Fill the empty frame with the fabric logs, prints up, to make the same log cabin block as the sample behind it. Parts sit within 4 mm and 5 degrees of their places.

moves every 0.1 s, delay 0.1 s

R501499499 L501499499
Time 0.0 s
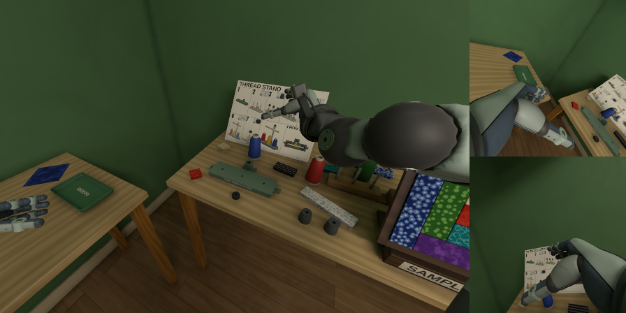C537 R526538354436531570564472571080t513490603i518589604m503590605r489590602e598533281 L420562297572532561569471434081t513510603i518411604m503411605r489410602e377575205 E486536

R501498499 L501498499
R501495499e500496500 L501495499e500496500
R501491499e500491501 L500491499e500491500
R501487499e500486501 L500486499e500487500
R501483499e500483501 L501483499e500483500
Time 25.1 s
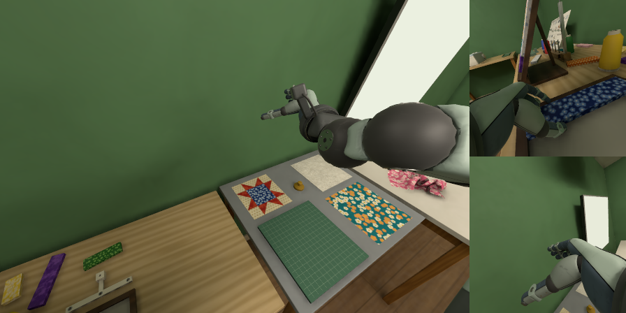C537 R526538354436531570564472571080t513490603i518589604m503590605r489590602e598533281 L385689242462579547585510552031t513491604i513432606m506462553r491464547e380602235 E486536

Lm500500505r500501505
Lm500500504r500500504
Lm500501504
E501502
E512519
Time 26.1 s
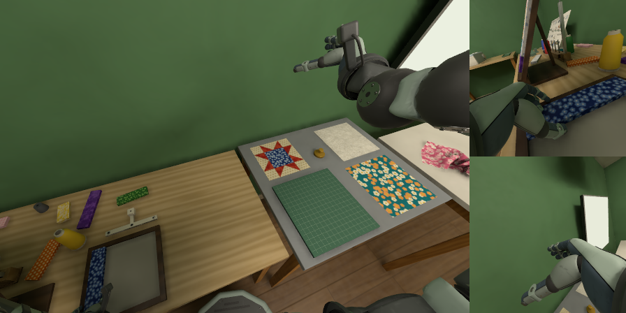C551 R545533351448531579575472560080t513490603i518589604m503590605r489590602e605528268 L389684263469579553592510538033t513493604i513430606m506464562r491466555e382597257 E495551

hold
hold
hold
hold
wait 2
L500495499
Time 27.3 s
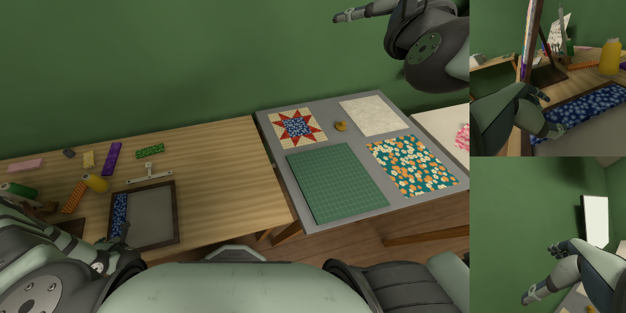C558 R556531348455531584580472553080t513490603i518589604m503590605r489590602e608526261 L392676275474579555595510530033t513493604i513429606m506464562r491466555e383588269 E500558

L491463518506502501500
L487469529511503502500
L483477537514504503500
L481483541516505504500
L480486543514504503500
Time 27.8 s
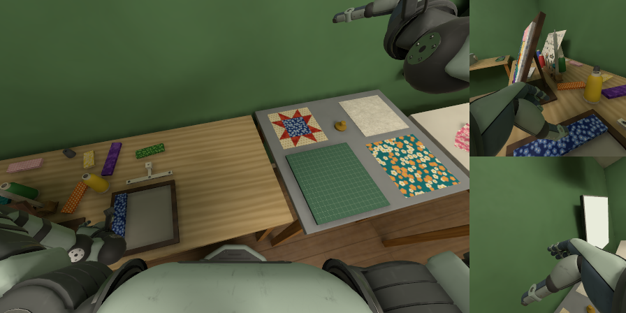C558 R556531348455531584580472553080t513490603i518589604m503590605r489590602e608526261 L387659286476572565596508527039t513496605i513425606m506464562r491466555e382569272 E500558

L480487544511504501500
L480487543507503500500
L480486542503503499500
L480486542501504499500
L481486544500504499500
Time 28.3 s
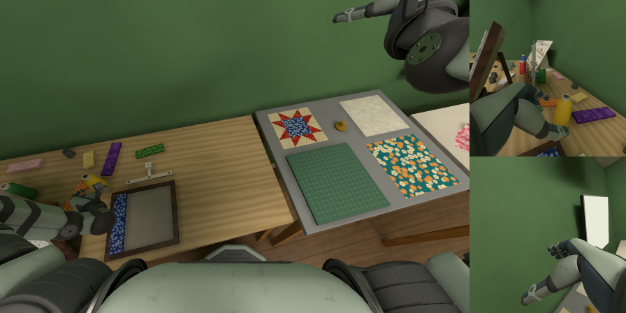C558 R556531348455531584580472554080t513490603i518589604m503590605r489590602e608525260 L376651310479557579597506522039t513496604i513425606m506464562r491466555e380563265 E500558

L482487543500504499500
L483487540500504499500e497516486
L483487538497503499500e502499512
L485488536493502498500e505491526
L486488534490502497500e509486531
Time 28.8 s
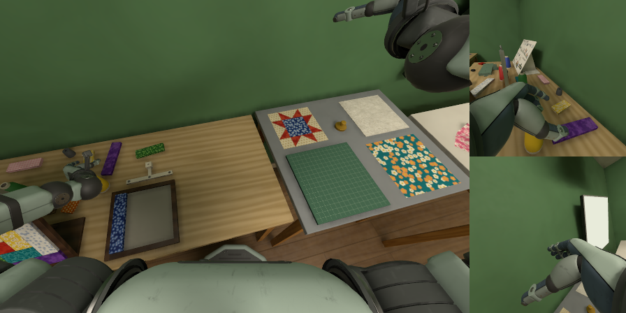C558 R556530349455531584580472553080t513490603i518589604m503590605r489590602e608525261 L364643336486559580599504514039t513496604i513425606m506464562r491466555e376570252 E500558

L485488534486502497500
L485490533484502498500
L486500532483502498500
L488513529484502498500
L493530519489502498500
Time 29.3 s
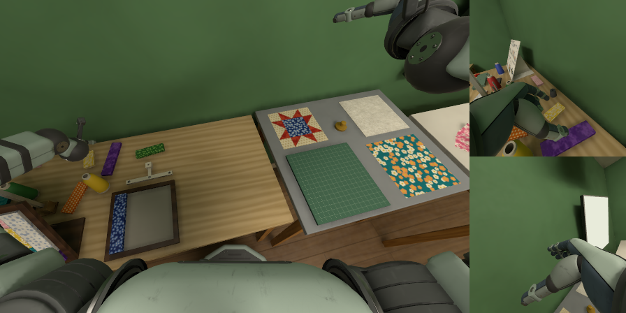C558 R556531348455531584580472553080t513490603i518589604m503590605r489590602e608525261 L356640354493578562600501509039t513496604i513425606m506464562r491466555e383563272 E500558

L497543508
L499549501499501500500
L500548499
L501538498
L501526498
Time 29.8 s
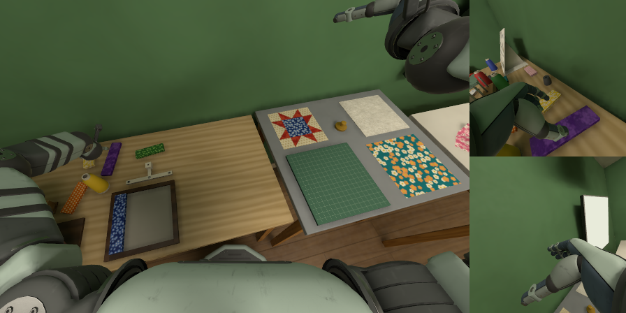C558 R556531348455531584580472553080t513490603i518589604m503590605r489590602e608525260 L354661359496584554600500507040t513496604i513425606m506464562r491466555e393576287 E500558

L501512499
L501502499
hold
hold
hold
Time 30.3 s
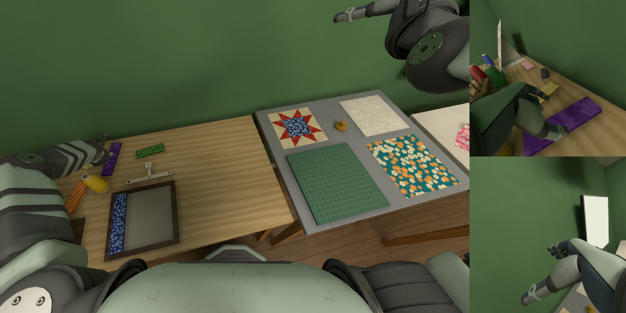C558 R556531348455531584580472553080t513490603i518589604m503590605r489590602e608525260 L354671359496584554600500507040t513496604i513425606m506464562r491466555e396581289 E500558

hold
hold
L502511502
L503523504
L502525504
L501520503t500498500
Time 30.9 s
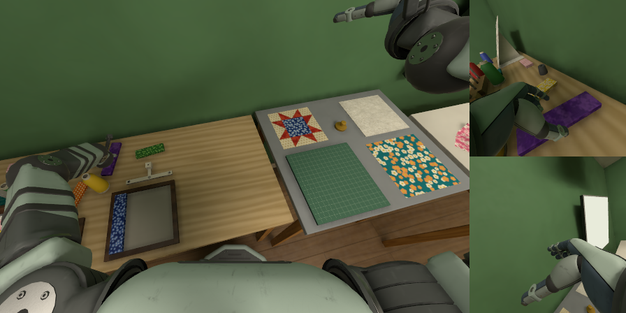C558 R556531348455531584580472553080t513490603i518589604m503590605r489590602e608525260 L354676360496584554600500507040t513496604i513425606m506464562r491466555e399587291 E500558

L501515501t500495500i500504500
L501509500t500491500i500507500
Lt500489500i500510500
L501500498t500499500i500503500
Lt500495499i500505499r500500499
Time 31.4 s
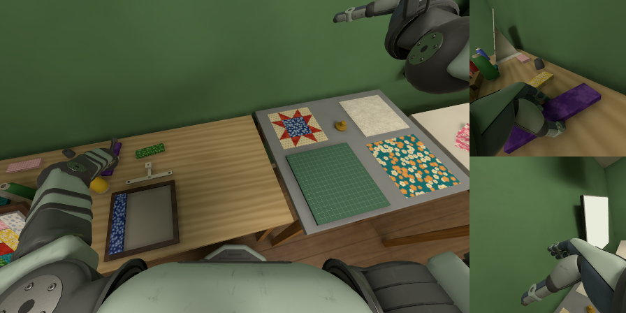C558 R556531348455531584580472553080t513490603i518589604m503590605r489590602e608525260 L354684362496584554600500507027t513487605i513432606m506464562r491466555e404596292 E500558

Lt501487498i501513498m500500498r500500498
Lt502478496i502521496m500500497
Lr500500498
Lt501478495i502522495m500500497r500500498
Lm500500497r500500498
L500497499r500500498
L500493499m500500497r500500498
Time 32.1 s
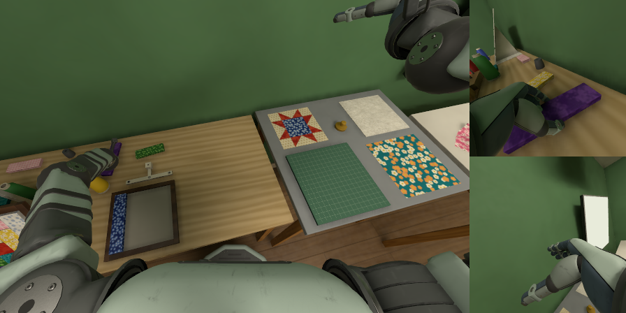C558 R556531348455531584580472553080t513490603i518589604m503590605r489590602e608525260 L354684362496584554600500507024t513486604i513435605m506464558r491466552e404596292 E500558

L500489499
L501484498t502479495i503521495m500500498r500499498
L501478498i503520496m500499498r500499498
L501467499t501480496r500499498
L500457499t501481496i501519496r500499498
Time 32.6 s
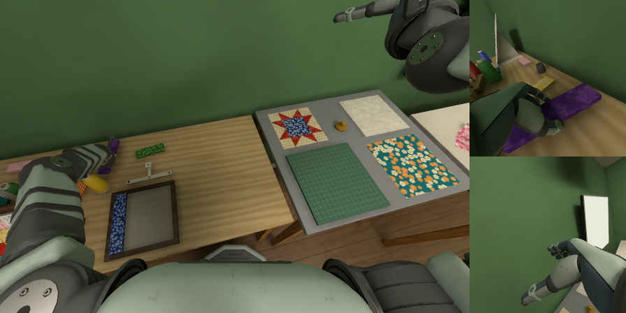C558 R556531348455531584580472553080t513490603i518589604m503590605r489590602e608525260 L354677362496584554600500507024t512485604i513434605m506463554r491465549e400588291 E500558

L500450499t502481496m500499499
L501448498
L502446498500503500500e482468480
L505449496500506500500e482471475
L515463488500511500500t501482497i502518497
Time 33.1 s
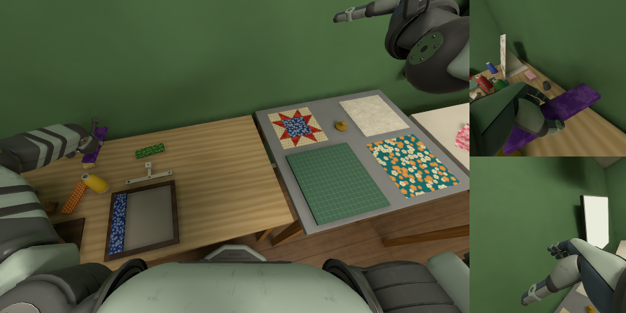C558 R556531348455531584580472553080t513490603i518589604m503590605r489590602e608526260 L354654362496584554600500506025t513486604i512434605m506462553r491464547e391568284 E500558

L527479480500516499500i502517497
L535497474500517499500
L540509472500517500500t501483496
L541516471500518500500
L540517472500518500500
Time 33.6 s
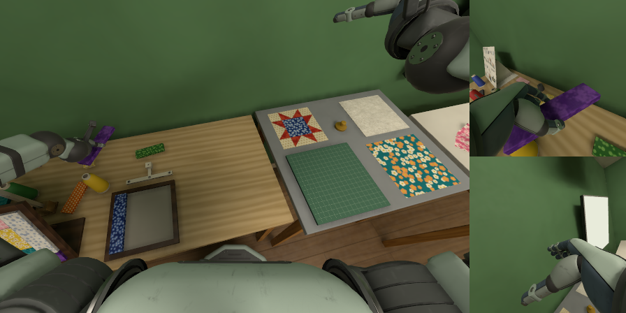C558 R556530348455531584580472554080t513490603i518589604m503590605r489590602e608525261 L370643351512584553598500478025t513486605i512434605m506462553r491464547e380562264 E500558

L540517472500518499500
L539517471500519499500t501481496i503520496
L537516471500519500500
L535515470500519500500t501480496
L531516467500519500500e502533456
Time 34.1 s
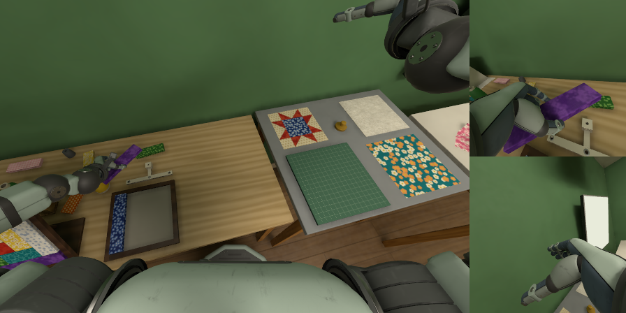C558 R556531348455531584580472554080t513490603i518589604m503590605r489590602e608525260 L389652337528584547586500449025t513486604i513434605m506462553r491464547e375575244 E500558

L526517463501519500500e506526457
L521516459501519500500i501521495e509519455
L518516456500519500500e510511456
L517517454500518500500e511506462
L517516454500517499500e510500467
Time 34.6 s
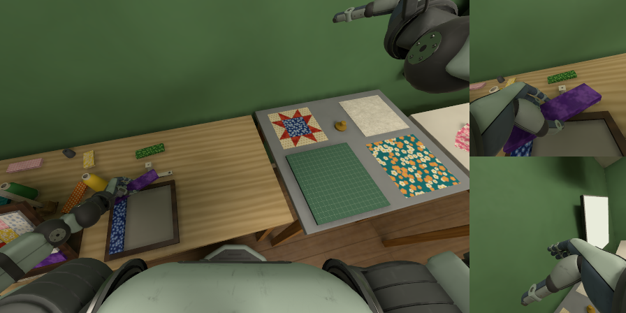C558 R556531348455531584580472554080t513490603i518589604m503590605r489590602e608526261 L405662315543584533561500421025t512486604i512435605m506462553r491464547e378588220 E500558

L516517454500517500500i503520496e509496472
L516517454500516500500e509495476
L516517454500514500500
L516517454500513500500
L513513463500510500500
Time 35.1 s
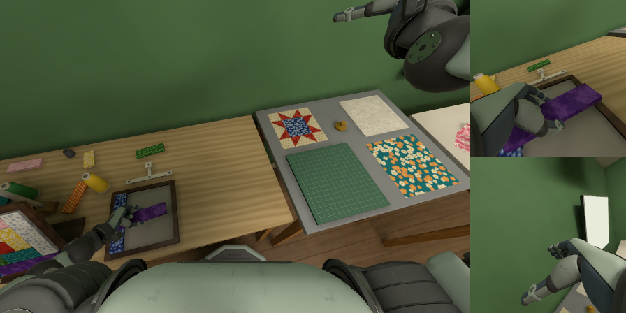C558 R556531349455531584580472554080t513490603i518589604m503590605r489590602e608526261 L415671290551584519534500406025t512486604i513435605m506462553r491464547e384587205 E500558

L509509474500506499500
L505505486
L502501495500501500500
hold
hold
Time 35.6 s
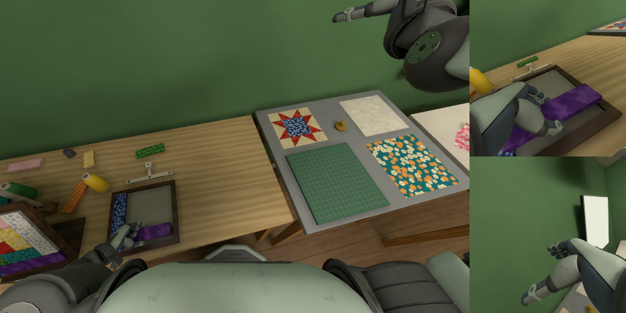C558 R556531349455531584580472554080t513490603i518589604m503590605r489590602e608526261 L419676278553584513524500403025t512486604i513435605m506462553r491464547e385585201 E500558

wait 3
Lt503480496
hold
L501500500
hold
hold
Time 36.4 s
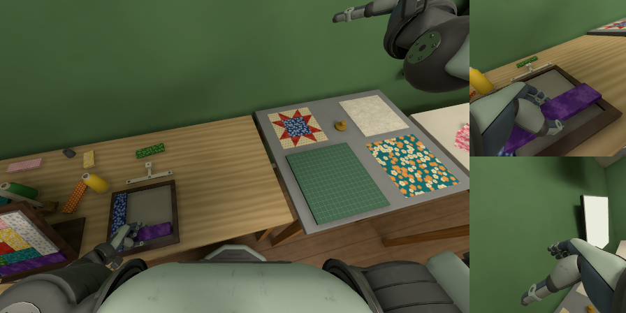C558 R556531349455531584580472553080t513490603i518589604m503590605r489590602e608526261 L419676278553584513524500403025t513486604i513435605m506462553r491464547e385585201 E500558

L500500499
hold
L500500499499500500500
L502502499495500500500
L504504498492500500500
L503506497
L501507497498500499500
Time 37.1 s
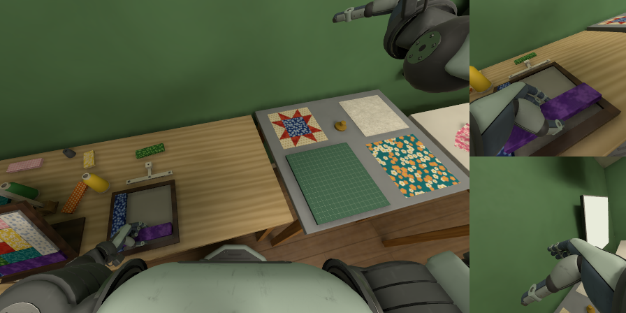C558 R556531349455531584580472553080t513490603i518589604m503590605r489590602e608526261 L420677277553584508524494403025t513486605i513435605m506462553r491464547e384585204 E500558

L498504496
L496502495500500500500
L497503496e503503495
L499504497t501484497i501515497e503505497
L500504498t500495499i500505499
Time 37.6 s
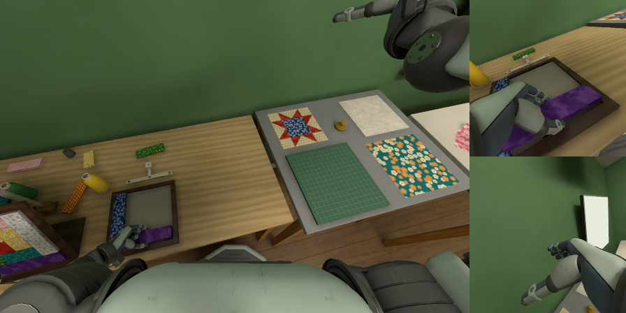C558 R556531349455531584580472553080t513490603i518589604m503590605r489590602e608526261 L419680276554584506524492403025t513486605i514435605m506462553r491464547e384586204 E500558

L501503498t500501500i499500500
L502502497i500499500
L502501496t500501500
L501500497i500499500
Lt500503500i500498500
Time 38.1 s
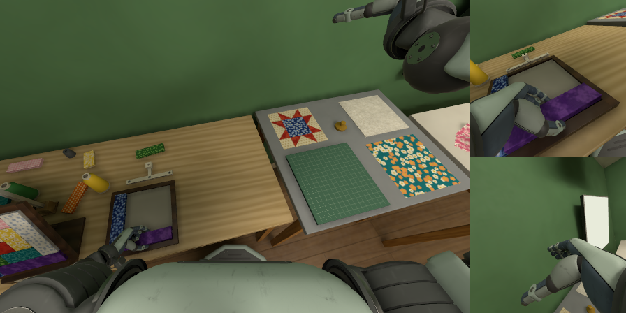C558 R556531349455531584580472554080t513490603i518589604m503590605r489590602e608526261 L419682275554584506524492403028t513487604i513432605m506462553r491464547e385587203 E500558

Lt500506500i500496500m500501503r500501502
Lt500507500i500496500m500501506r500501504
Lt499506500i499498500m500502506r500501504
Lt499501500i499501500m500501506r500501505
Lr500501504
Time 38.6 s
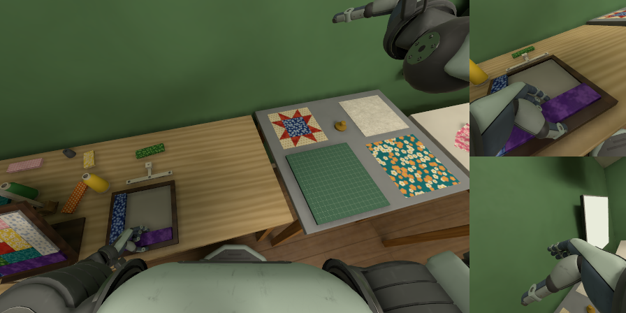C558 R556531349455531584580472553080t513490603i518589604m503590605r489590602e608526261 L419682274554584506524492403035t513493604i513428605m506463558r491465550e385587203 E500558

Lt500498500i500501500m500500503r500501504
L500498499
L500494499
L501490499
L501485499
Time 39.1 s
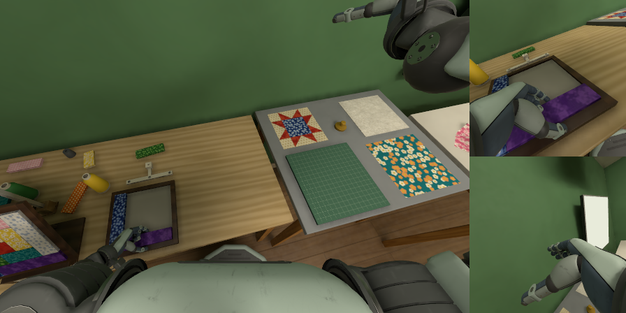C558 R556531349455531584580472553080t513490603i518589604m503590605r489590602e608526261 L419681274554584506524492403033t513493604i513429605m506464562r491467555e385586203 E500558

L500480502
L497476512501497496500
L495472523503494492500
L494472527504493489500
L493474527505493486500e501503498
